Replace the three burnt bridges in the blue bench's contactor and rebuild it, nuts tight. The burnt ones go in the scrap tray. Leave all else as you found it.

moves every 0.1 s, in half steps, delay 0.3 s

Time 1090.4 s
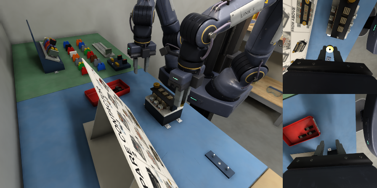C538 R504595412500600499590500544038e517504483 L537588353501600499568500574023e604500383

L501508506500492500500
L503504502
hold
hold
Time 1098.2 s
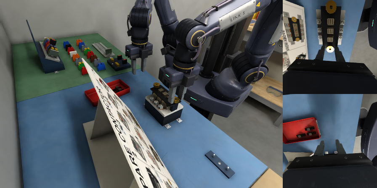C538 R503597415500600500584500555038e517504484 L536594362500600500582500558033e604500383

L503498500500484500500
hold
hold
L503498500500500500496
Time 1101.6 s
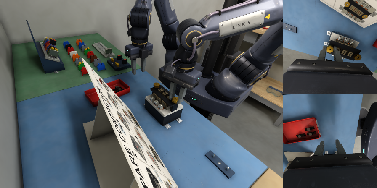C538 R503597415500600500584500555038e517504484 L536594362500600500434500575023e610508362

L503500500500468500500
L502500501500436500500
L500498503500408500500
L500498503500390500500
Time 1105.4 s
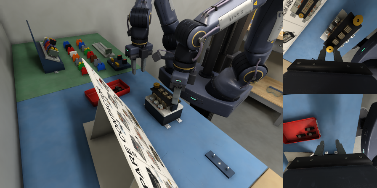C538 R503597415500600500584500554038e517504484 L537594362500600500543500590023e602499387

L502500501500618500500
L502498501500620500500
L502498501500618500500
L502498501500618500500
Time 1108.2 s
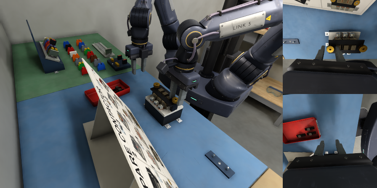C538 R503597415500600500584500555038e517504484 L537594362500600500450500586034e610509361

L502500501500384500500
L502498501500382500500
L502498501500380500500
L502498501500380500500
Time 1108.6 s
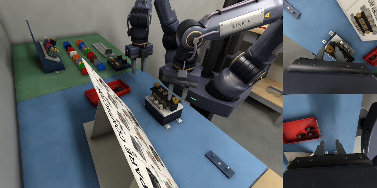C538 R503597415500600500584500555038e517504484 L537594362500600500403500526034e609507364

L500498503500380500500
L500498503500382500500
L502500501500382500500
L502500501500384500500
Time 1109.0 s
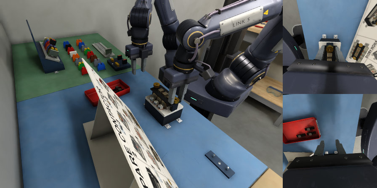C538 R503597415500600500584500555038e517504484 L537594362500600500419500441034e609505369

L502498501500380500500
L502498501500382500500
L502498501500380500500
L502500501500380500500
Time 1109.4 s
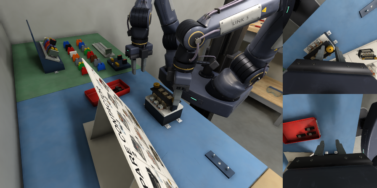C538 R503597415500600500584500555038e517504484 L537594362500600500495500400034e607503372

L502500501500380500500
L502498501500382500500
L502498501500382500500
L502498501500382500500
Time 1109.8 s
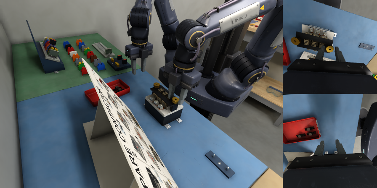C538 R503597415500600500584500555038e517504484 L536594362500600500575500433034e606502376

L503500500500382500500
L502500501500382500500
L502498501500384500486
L502498501499398502500
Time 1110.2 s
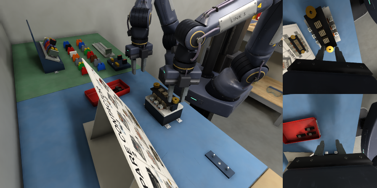C538 R503597415500600500584500555038e517504484 L537594362500600500599500517034e604500381

L502498501499420502500
L502500501500454500500
L503498500500484500500
hold
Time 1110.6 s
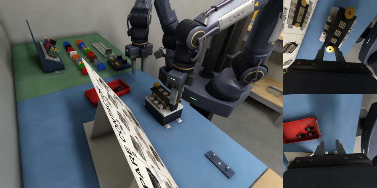C538 R503597415500600500584500555038e517504484 L536594362500600500554500584033e603500385

L503500500500500500496
hold
hold
L503500500500534500500
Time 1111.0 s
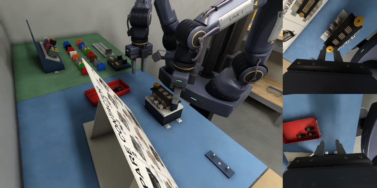C538 R503597415500600500584500554038e517504484 L537594362500600500535500594023e602499387

L503500500500570500500
L503500500500592500500
L503500500500608500500
L503500500500618500500
L503500500500620500500
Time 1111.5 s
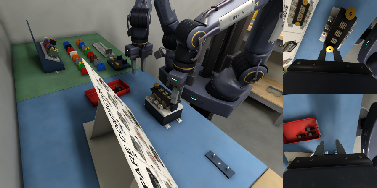C538 R503597415500600499584500554038e517504484 L537594362500600500564500577023e603500385

L503500500500620500500
L500500500500620500500
L500500500500620500500
L500500500499620502500
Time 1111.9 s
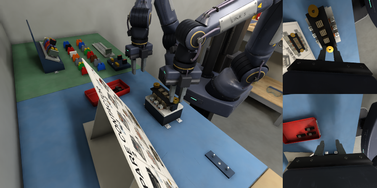C538 R503597415500600499584500555038e517504484 L537594362500600500600500500023e605501380

L503500500499618502500
L503500500500620500500
L502500501500618500500
L502500501500618500500
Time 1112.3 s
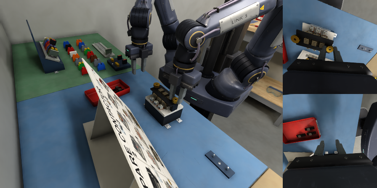C538 R503597415500600499584500555038e517504484 L537594362500600500563500422023e606502376

L502500501500620500500
L502500501500620500500
L502500501500618500500
L502500501500618500500
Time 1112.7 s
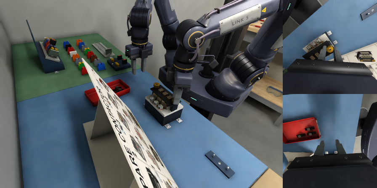C538 R503597415500600500584500555038e517504484 L537594362500600500479500402023e607503372

L502500501500618500500
L502500501500620500500
L502500501500620500500
L503500500500620500500
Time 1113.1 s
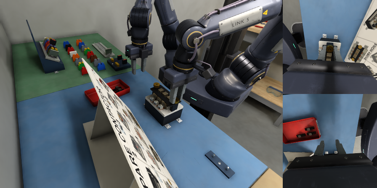C538 R503597415500600500584500555038e517504484 L537594362501600500411501455023e608505368

L503500500500618500500
L503500500500614500500
L502500501500602500500
L502500501500580500511
